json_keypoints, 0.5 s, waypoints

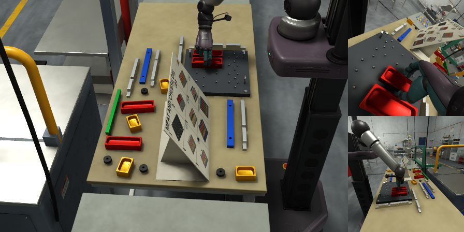R 378 -266 908, 1 1 -100, -2 100 1, 48, tips 16 15 124, 24 78 126, 6 78 126, -10 43 56, -22 42 51. Base. Camera 356 1291 2058, 9 -71 -70, -100 -9 -3
{"arm": {"points": [376.7, -266.8, 1027.8, 378.9, -299.8, 907.5, 377.3, -231.7, 908.1], "thumb": [15.6, 15.1, 124.4], "index": [23.5, 78.3, 125.8], "middle": [6.3, 78.2, 126.0], "ring": [-9.9, 42.8, 56.1], "little": [-22.0, 41.7, 50.7]}, "base": [0.0, 0.0, 0.000]}

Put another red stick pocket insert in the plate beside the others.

{"arm": {"points": [428.2, -208.8, 1075.2, 436.2, -245.4, 955.3, 434.9, -171.0, 955.6], "thumb": [15.2, 11.4, 124.4], "index": [23.5, 81.3, 125.8], "middle": [6.3, 81.2, 126.0], "ring": [-9.8, 40.5, 64.5], "little": [-21.3, 38.7, 56.4]}, "base": [0.1, 0.0, 0.000]}
